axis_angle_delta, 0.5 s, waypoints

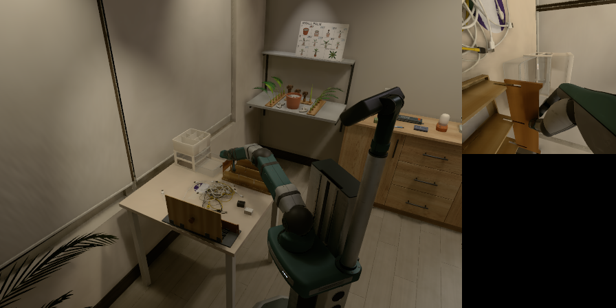R 43 -841 120, -51 -55 -66, 69 -72 7, 0, tips 16 39 124, 17 53 126, 6 45 63. Base. Camera 602 769 1151, -29 -81 -51, -94 33 0

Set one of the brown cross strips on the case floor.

position: 0.0 0.0 -1.0; rotation: -0.55 -0.81 -0.20 0.9; thumb: 0.2 1.2 -0.4; index: 0.2 -1.2 -0.5; middle: 0.0 0.0 0.0
base: 0.0 0.0 0.0
